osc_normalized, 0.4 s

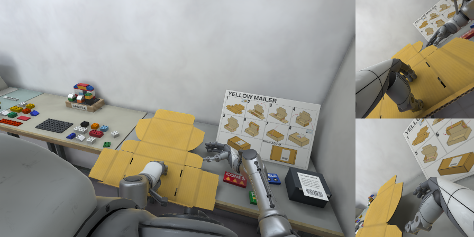R 737 -212 855, 4 96 -26, 100 -5 -5, 79, tips 11 3 134, 25 99 135, 6 98 135, -11 99 132. L 537 -63 823, 40 0 -92, -92 0 -40, 59, tips 12 -13 134, 24 -89 135, 7 -89 135, -11 -89 131. Base. Camera 4 -243 1437, 84 20 -50, 26 -96 6

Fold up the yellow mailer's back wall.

[-0.008, 0.453, 0.000, 0.000, 0.000, 0.000, -0.53, 0.000, 0.000, 0.000, 0.000, 0.000, 0.000, 0.000, 0.000, 0.000, 0.000, 0.000, 0.000, 0.000, 0.000, 0.000, 0.000, 0.000, 0.000, -0.16, 0.000, 0.000, 0.000, 0.006, 0.000, 0.000, 0.000, 0.000, 0.000, 0.000, 0.000, 0.000, 0.000, 0.000, 0.000]
